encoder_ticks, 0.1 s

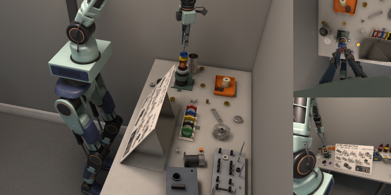R joints -3 29 33 96 -17 60 14, 475 237 278, 1 1 -100, 47 -88 -1, 16. Torso joints 426. Base. Camera 697 -1123 1109, -22 71 -66, 95 30 0
2014,2375,2425,3142,1850,2728,2203,16,426,0,0,2048

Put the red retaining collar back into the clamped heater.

2012,2380,2422,3145,1847,2720,2205,0,426,0,0,2048
